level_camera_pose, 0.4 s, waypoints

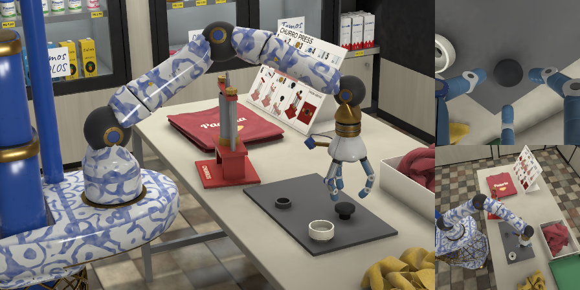R 283 768 1579, 0 100 -1, 76 1 65, 61, tips 0 -39 146, 33 19 146, -33 19 146. Camera 851, -1 37 93, 100 4 0
R571692645500600499576501565061t500500500i500500500m500500500

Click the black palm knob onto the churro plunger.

R571702645500600499576501565061
